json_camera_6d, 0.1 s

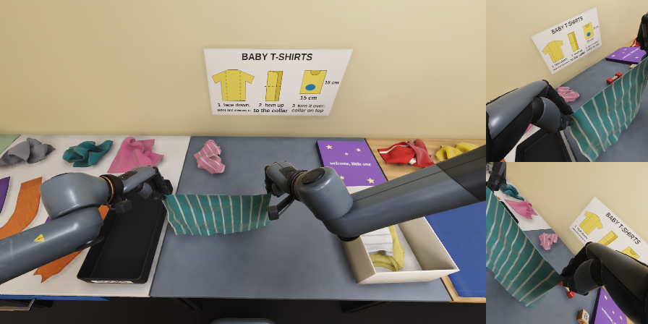R 82 79 577, -4 55 83, -33 -79 51, 0, tips 13 45 122, 24 49 124, 6 53 127, -13 48 121. L -221 88 577, 28 58 76, -21 81 -54, 0, tips 15 -41 123, 24 -49 125, 6 -48 125, -13 -48 121. Base. Head 0 49. Camera 738, 0 -66 -75
{"right": {"position": [0.082, 0.079, 0.577], "rotation": [-0.941, 0.259, -0.216, -0.335, -0.794, 0.508], "gripper": 0.000, "thumb": [0.013, 0.045, 0.122], "index": [0.024, 0.049, 0.124], "middle": [0.006, 0.053, 0.127], "ring": [-0.013, 0.048, 0.121]}, "left": {"position": [-0.221, 0.088, 0.577], "rotation": [0.936, 0.006, -0.351, -0.209, 0.813, -0.543], "gripper": 0.000, "thumb": [0.015, -0.041, 0.123], "index": [0.024, -0.049, 0.125], "middle": [0.006, -0.048, 0.125], "ring": [-0.013, -0.048, 0.121]}, "base": [0.000, 0.000, 0.000], "head": [0.002, 0.850]}

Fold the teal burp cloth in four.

{"right": {"position": [0.081, 0.090, 0.590], "rotation": [-0.941, 0.260, -0.217, -0.336, -0.794, 0.507], "gripper": 0.000, "thumb": [0.022, 0.074, 0.107], "index": [0.022, 0.028, 0.114], "middle": [0.006, 0.038, 0.119], "ring": [-0.013, 0.048, 0.121]}, "left": {"position": [-0.221, 0.098, 0.588], "rotation": [0.936, 0.006, -0.352, -0.210, 0.813, -0.543], "gripper": 0.000, "thumb": [0.022, -0.074, 0.107], "index": [0.022, -0.028, 0.114], "middle": [0.006, -0.038, 0.119], "ring": [-0.013, -0.048, 0.121]}, "base": [0.000, 0.000, 0.000], "head": [0.000, 0.850]}
